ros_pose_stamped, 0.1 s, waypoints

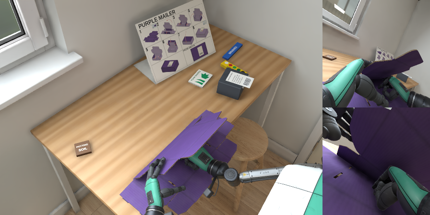R 588 -176 10, 66 16 -73, 71 18 68, 0, tips 21 44 80, 17 48 125, 6 44 75, -10 40 66, -22 39 59. L 514 -72 95, 21 -94 -27, -91 -9 -41, 96, tips 15 12 123, 21 -105 124, 4 -107 125, -12 -107 121, -28 -105 102. Base. Camera 95 283 1014, 55 -40 -73, -59 -81 0
right_pose: {position: {x: 0.5876, y: -0.1760, z: 0.0104}, orientation: {x: 0.573, y: 0.732, z: 0.289, w: 0.228}}
right_gripper: {position: 0.0000}
right_thumb: {thumb_x: 0.0210, thumb_y: 0.0438, thumb_z: 0.0803}
right_index: {index_x: 0.0171, index_y: 0.0482, index_z: 0.1246}
right_middle: {middle_x: 0.0060, middle_y: 0.0436, middle_z: 0.0745}
right_ring: {ring_x: -0.0098, ring_y: 0.0402, ring_z: 0.0661}
right_little: {little_x: -0.0219, little_y: 0.0386, little_z: 0.0595}
left_pose: {position: {x: 0.5140, y: -0.0718, z: 0.0953}, orientation: {x: 0.498, y: -0.621, z: 0.545, w: 0.264}}
left_gripper: {position: 0.0960}
left_thumb: {thumb_x: 0.0151, thumb_y: 0.0123, thumb_z: 0.1230}
left_index: {index_x: 0.0213, index_y: -0.1054, index_z: 0.1243}
left_middle: {middle_x: 0.0039, middle_y: -0.1067, middle_z: 0.1253}
left_ring: {ring_x: -0.0124, ring_y: -0.1067, ring_z: 0.1212}
left_little: {little_x: -0.0282, little_y: -0.1047, little_z: 0.1020}
base: {forward: 0.0000, left: 0.0000, turn_left: 0.000}

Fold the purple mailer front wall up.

right_pose: {position: {x: 0.5875, y: -0.1769, z: -0.0020}, orientation: {x: 0.575, y: 0.735, z: 0.283, w: 0.222}}
right_thumb: {thumb_x: 0.0210, thumb_y: 0.0439, thumb_z: 0.0802}
right_index: {index_x: 0.0179, index_y: 0.0401, index_z: 0.1219}
right_middle: {middle_x: 0.0060, middle_y: 0.0439, middle_z: 0.0747}
right_ring: {ring_x: -0.0098, ring_y: 0.0402, ring_z: 0.0660}
right_little: {little_x: -0.0218, little_y: 0.0386, little_z: 0.0594}
left_pose: {position: {x: 0.5570, y: -0.0326, z: 0.1199}, orientation: {x: 0.542, y: -0.602, z: 0.494, w: 0.315}}
left_thumb: {thumb_x: 0.0151, thumb_y: 0.0120, thumb_z: 0.1231}
left_index: {index_x: 0.0215, index_y: -0.1044, index_z: 0.1241}
left_middle: {middle_x: 0.0037, middle_y: -0.1057, middle_z: 0.1259}
left_ring: {ring_x: -0.0125, ring_y: -0.1055, ring_z: 0.1223}
left_little: {little_x: -0.0281, little_y: -0.1044, little_z: 0.1022}
